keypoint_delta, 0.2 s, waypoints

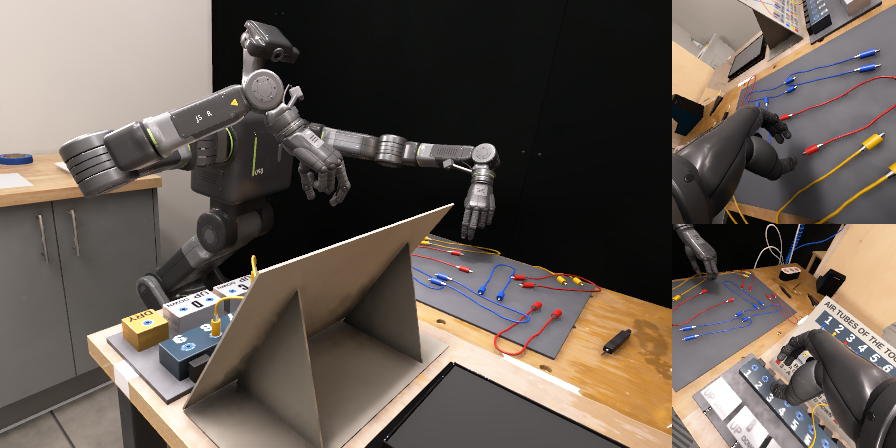R -9 202 783, 8 97 24, 95 0 -32, 34, tips 15 22 124, 24 71 125, 6 72 125, -10 40 66, -21 39 60. L 401 350 1074, 0 100 0, 31 0 95, 27, tips 15 -26 124, 23 -68 125, 6 -68 126, -10 -40 66, -21 -39 59. Base. Camera 1292, 3 32 95, 100 -8 0

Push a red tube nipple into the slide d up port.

R500500499503500501495500503t500501500m500499500r500500500l500500500 L495511503498500495501500504t500497500i500501500m500502499r500500500l500500500 B500500500
